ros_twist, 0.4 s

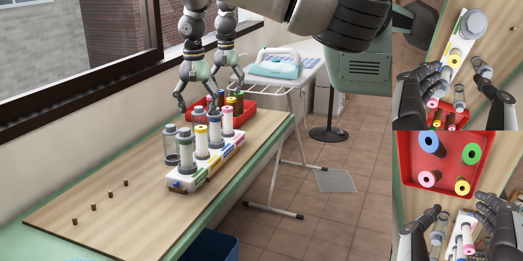R 563 -295 988, 1 1 -100, -95 -31 -1, 68, tips 0 -42 145, 23 42 146, 0 44 147, -23 39 147. L 504 34 1028, -2 2 -100, 93 37 -1, 65, tips 0 41 145, 23 -41 147, 0 -42 147, -23 -38 146. Base. Camera -44 979 1424, 47 -79 -39, -87 -49 -6

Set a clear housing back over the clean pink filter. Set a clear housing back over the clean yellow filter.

right_twist: {linear: {x: 0.049, y: 0.234, z: 0.021}, angular: {x: -0.01, y: 0.00, z: 2.03}}
right_gripper: {position: 0.084}
right_thumb: {thumb_x: 0.000, thumb_y: -0.006, thumb_z: 0.001}
right_index: {index_x: 0.000, index_y: 0.005, index_z: 0.001}
right_middle: {middle_x: 0.000, middle_y: 0.004, middle_z: 0.001}
right_ring: {ring_x: 0.000, ring_y: 0.011, ring_z: 0.001}
left_twist: {linear: {x: 0.159, y: 0.020, z: 0.013}, angular: {x: 0.01, y: -0.05, z: 2.04}}
left_gripper: {position: 0.082}
left_thumb: {thumb_x: 0.000, thumb_y: 0.010, thumb_z: 0.000}
left_index: {index_x: 0.000, index_y: -0.010, index_z: -0.001}
left_middle: {middle_x: 0.000, middle_y: -0.008, middle_z: 0.000}
left_ring: {ring_x: 0.000, ring_y: -0.013, ring_z: 0.000}
cmd_vel: {linear: {x: 0.000, y: 0.000}, angular: {z: 0.000}}
